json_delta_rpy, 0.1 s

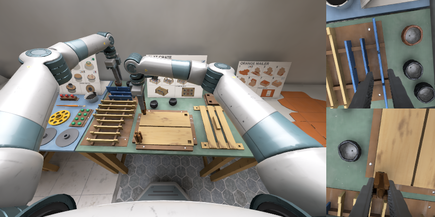R 578 122 103, 0 0 -100, -100 3 0, 27. L 810 316 123, 0 0 -100, 100 -3 0, 30. Base. Head 0 49. Camera 136 2 584, 66 0 -75, 0 -100 0

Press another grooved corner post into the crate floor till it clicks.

{"right": {"position": {"x": -0.3, "y": 0.3, "z": -0.2}, "grip": 0.00}}
